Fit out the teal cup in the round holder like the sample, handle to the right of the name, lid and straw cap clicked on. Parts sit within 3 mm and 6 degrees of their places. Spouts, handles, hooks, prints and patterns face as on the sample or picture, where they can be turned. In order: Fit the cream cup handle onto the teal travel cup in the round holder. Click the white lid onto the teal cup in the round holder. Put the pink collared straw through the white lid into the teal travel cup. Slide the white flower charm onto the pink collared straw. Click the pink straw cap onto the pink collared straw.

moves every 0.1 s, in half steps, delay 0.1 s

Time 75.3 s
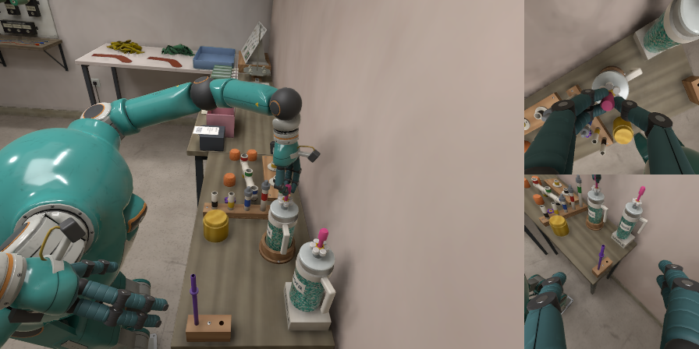C535 R460603317562566543572475435126t500425646i512574647m488574647e395625259 L528620405513599497450504414005t500509643i512488646m488487645e469578459

hold
hold
L502528502
L502518502t500480489i500519492m500517494
L502510502t500493497i500507498m500506498
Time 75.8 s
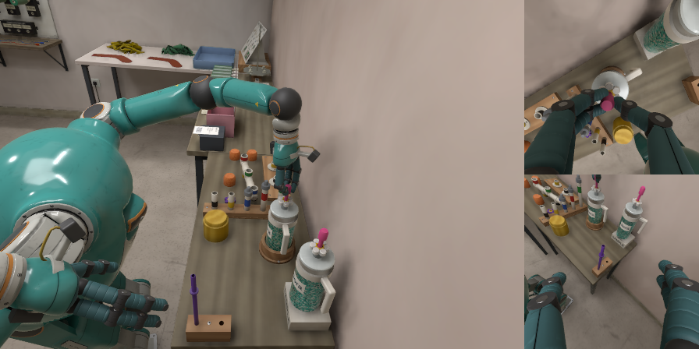C535 R461603317562566543572475435126t500425646i512574647m488574647e395625259 L528620405513599497450504414005t500509643i512488646m488487645e469578459

L502504502t500501500i500499500m500499500
L502504502t500501500i500498500m500498500
Lt500502500i500497500m500497500
Lt500503500i500496500m500497500
